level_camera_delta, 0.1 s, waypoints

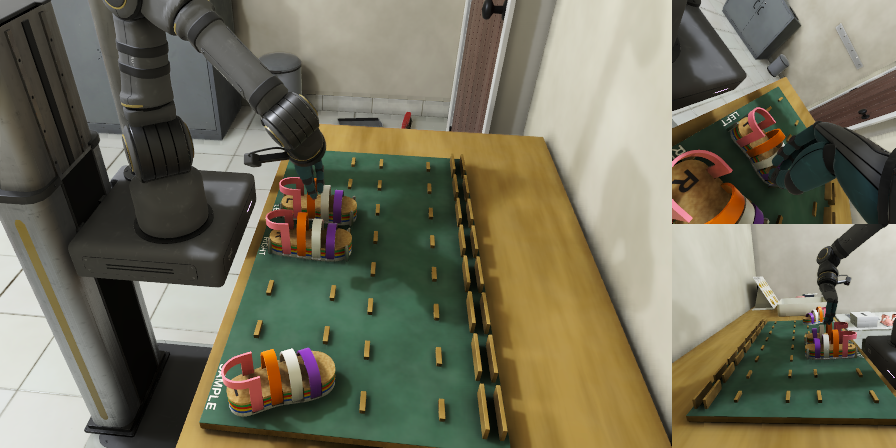R -33 538 799, 15 99 -2, 11 0 99, 5, tips 13 30 103, 18 46 105, 4 49 105. Base. Camera 650, 1 61 79, 100 -1 0

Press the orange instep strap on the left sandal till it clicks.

R496501521501500506497t500498501i500501500m499500500 B500500500
